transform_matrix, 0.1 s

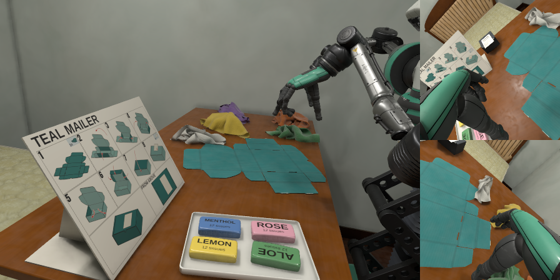R 433 -244 211, 0 0 -100, 100 0 0, 96, tips 15 -12 123, 21 106 124, 4 106 125, -13 107 122, -28 104 102. L 442 171 253, 0 0 -100, -100 0 0, 80, tips 15 12 123, 17 -106 124, 4 -60 110, -13 -65 115, -26 -79 109. Base. Camera 478 1004 434, 23 -92 -32, -96 -26 5
right matrix: 0.001 1.000 -0.001 0.433 1.000 -0.001 0.000 -0.244 0.000 -0.001 -1.000 0.211; gripper: 0.096; thumb: 0.015 -0.012 0.123; index: 0.021 0.106 0.124; middle: 0.004 0.106 0.125; ring: -0.013 0.107 0.122; little: -0.028 0.104 0.102
left matrix: 0.000 -1.000 -0.001 0.442 -1.000 0.000 0.000 0.171 0.000 0.001 -1.000 0.253; gripper: 0.080; thumb: 0.015 0.012 0.123; index: 0.017 -0.106 0.124; middle: 0.004 -0.060 0.110; ring: -0.013 -0.065 0.115; little: -0.026 -0.079 0.109
base: 0.000 0.000 0.000

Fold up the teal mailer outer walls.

right matrix: 0.001 1.000 0.000 0.433 1.000 -0.001 0.000 -0.244 0.000 0.000 -1.000 0.211
left matrix: 0.000 -1.000 0.000 0.442 -1.000 0.000 0.000 0.171 0.000 0.000 -1.000 0.253; gripper: 0.071; index: 0.016 -0.106 0.124; middle: 0.006 -0.043 0.075; ring: -0.011 -0.040 0.067; little: -0.021 -0.039 0.061
